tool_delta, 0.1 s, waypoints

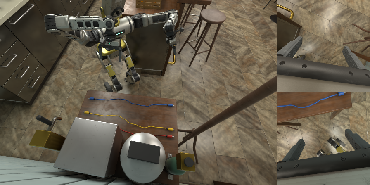R -174 598 611, -10 95 -30, -99 -7 9, 110. L 301 718 865, 39 92 9, 7 7 -99, 110. Base. Camera 838, 1 86 51, 100 -1 0

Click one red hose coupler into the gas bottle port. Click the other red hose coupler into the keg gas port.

R500501500500500500500 L499501500500500500500 B501500508
